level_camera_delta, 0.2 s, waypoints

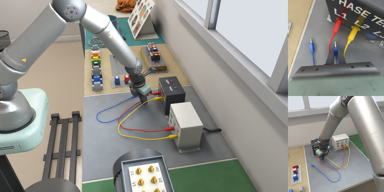R 2 721 926, 20 97 17, 65 0 -76, 12. Base. Camera 753, 0 60 80, 100 0 0

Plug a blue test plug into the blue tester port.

R496471494501504501488 B500500500
